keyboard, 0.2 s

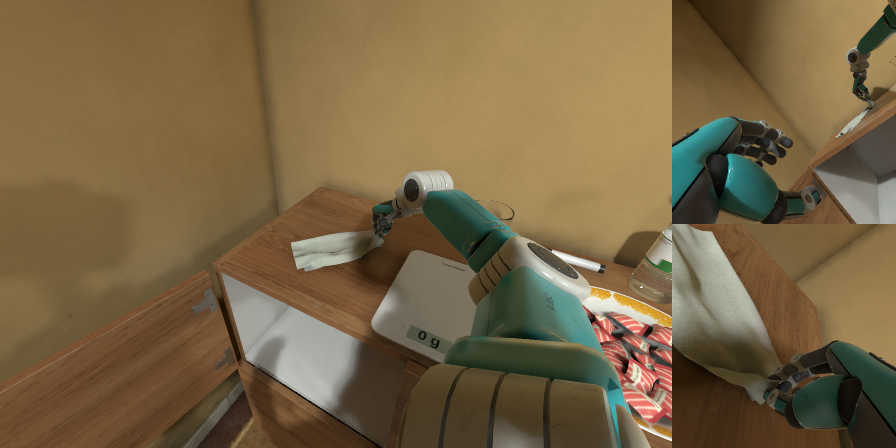R 92 340 484, -3 100 6, -50 -7 87, 0, tips 10 28 81, 14 37 82, 3 38 82, -8 33 80, -18 35 72. L -201 319 36, 34 56 76, -3 81 -59, 34, tips 10 -9 82, 14 -53 83, 2 -53 83, -8 -54 80, -18 -55 72. Head -60 33. Camera 1179, 0 55 84, 100 0 0

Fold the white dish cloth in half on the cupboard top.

R> d2 f3 s4 e2
